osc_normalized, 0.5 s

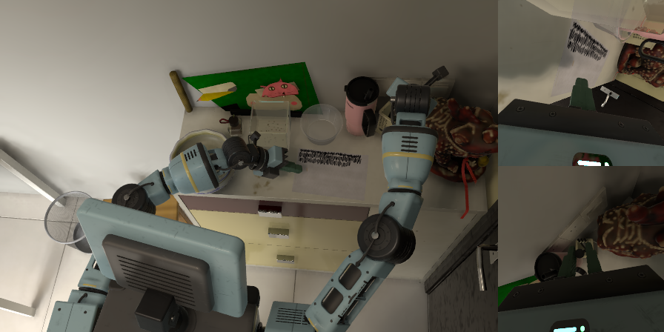R 700 -504 256, 59 -11 -80, -48 -85 -23, 18. L 565 -213 54, 11 -76 -64, 9 -63 77, 0. Camera -37 -319 1399, 40 17 -90, 12 -98 -13

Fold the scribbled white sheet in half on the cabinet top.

[-0.004, -0.008, -0.039, 0.000, 0.000, 0.000, 1.00, 0.004, 0.000, -0.064, 0.000, 0.000, 0.000, 1.00]
